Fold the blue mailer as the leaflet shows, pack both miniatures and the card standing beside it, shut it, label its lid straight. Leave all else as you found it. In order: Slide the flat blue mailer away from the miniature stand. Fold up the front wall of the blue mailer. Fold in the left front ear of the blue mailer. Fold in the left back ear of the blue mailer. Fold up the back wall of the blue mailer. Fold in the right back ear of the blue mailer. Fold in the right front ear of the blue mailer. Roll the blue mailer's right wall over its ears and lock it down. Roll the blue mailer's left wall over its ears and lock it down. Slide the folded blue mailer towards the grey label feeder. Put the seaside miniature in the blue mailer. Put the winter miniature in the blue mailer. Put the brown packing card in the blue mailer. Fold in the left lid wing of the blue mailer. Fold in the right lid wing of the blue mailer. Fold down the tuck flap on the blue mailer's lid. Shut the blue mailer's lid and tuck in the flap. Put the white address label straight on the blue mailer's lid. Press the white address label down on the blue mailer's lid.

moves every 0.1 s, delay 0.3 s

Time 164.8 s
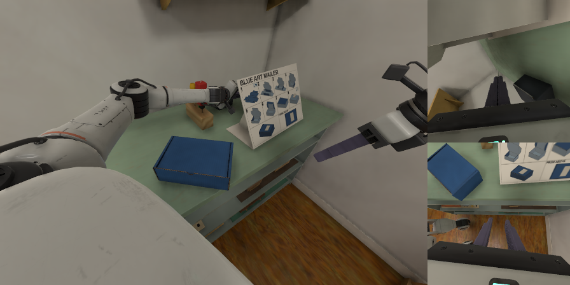C543 R574575319472591531588512546036e609537228 L533584439556533576446584503000e440544340 E539542

L482498466498506503500
L480498464498506503500
L478497462497506502500
L475497460496505501500
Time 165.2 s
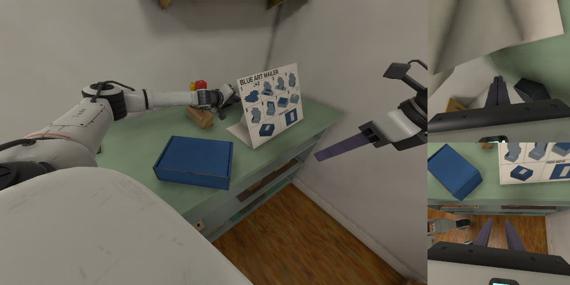C543 R574574319472591531588512546036e609536228 L528584424563536569442581511000e425544337 E539542

L474496457496505501500
L475495454495505502500
L476493452494505501500
L479493450494506500500
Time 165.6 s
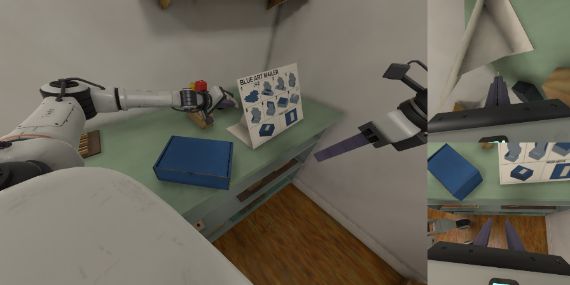C543 R574574319472591531588512546036e609536228 L519582407567540563441579513000e409540330 E539542

L482494448494506500500
L488493446494507499500
L495492444493508498500
L505493444493509497500e486502479
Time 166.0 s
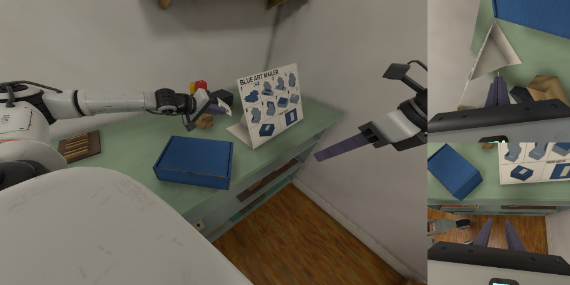C543 R574574319472591531588512546036e609536228 L508579386571545554441579512000e393538318 E539542

L515493446494511496500e493502489
L527493451495513495500e503501504
L537494457497515494500
L544495464499516494500
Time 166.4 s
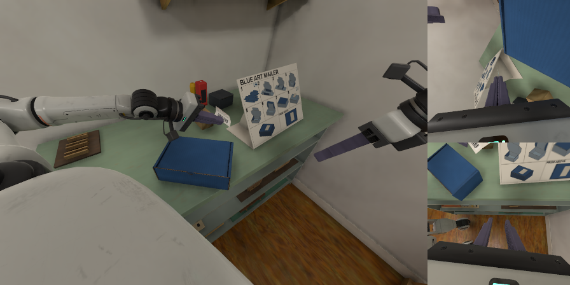C543 R574574319472591531588512546036e609536228 L506575361578547542444582512000e383538306 E539542

L544495471501516494500
L527497484501510496500
L508499495
hold
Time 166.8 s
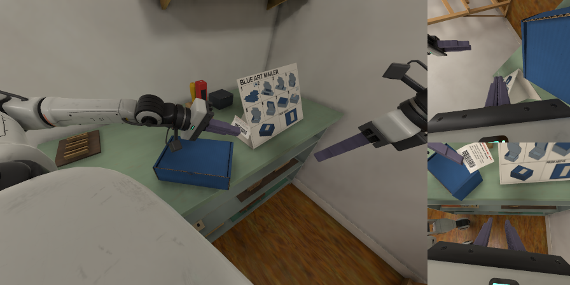C543 R574574319472591531588512545036e609536228 L521573342588541522455587519000e388538312 E539542

hold
B500500501
B497500509
B493500524
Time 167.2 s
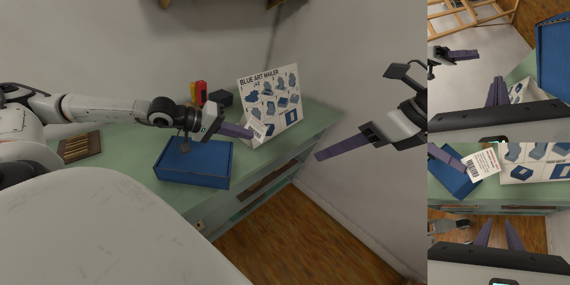C543 R574574319472591531588512545036e609536228 L528572338591538514460588524000e392538317 E539542

R498499500 B489500540
L498499501 B486499553
R499500501 B484499561
L499500500 B482499565
